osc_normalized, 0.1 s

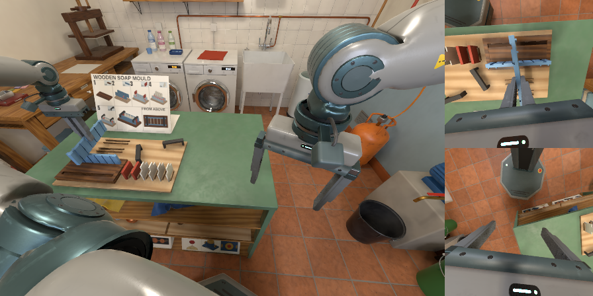R 362 12 1118, 0 0 -100, 0 100 0, 128. L 311 775 996, 1 1 -100, -49 87 0, 11. Camera 126 42 1438, 63 34 -70, 47 -88 0

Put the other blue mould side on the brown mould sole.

[0.000, 0.000, 0.000, 0.000, 0.000, 0.000, -1.00, -0.078, -0.039, 0.002, 0.005, -0.011, 0.300, 1.00]
